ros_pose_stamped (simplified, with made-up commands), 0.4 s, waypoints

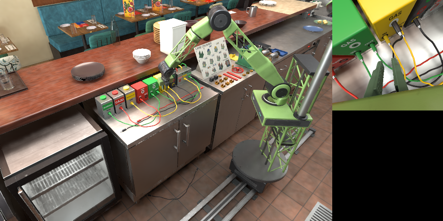R 889 -47 968, 8 -40 -91, -88 -45 12, 21. Base. Camera 759 1443 1913, 6 -79 -61, -100 -7 -1
pose: {position: {x: 0.8885, y: -0.0472, z: 0.9676}, orientation: {x: 0.841, y: -0.500, z: 0.140, w: 0.152}}
gripper: {position: 0.0208}
base: {forward: 0.0000, left: 0.0000, turn_left: 0.000}

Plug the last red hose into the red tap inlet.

pose: {position: {x: 0.7748, y: -0.0986, z: 0.9668}, orientation: {x: 0.705, y: -0.679, z: 0.115, w: 0.168}}
base: {forward: 0.0000, left: 0.0001, turn_left: 0.000}
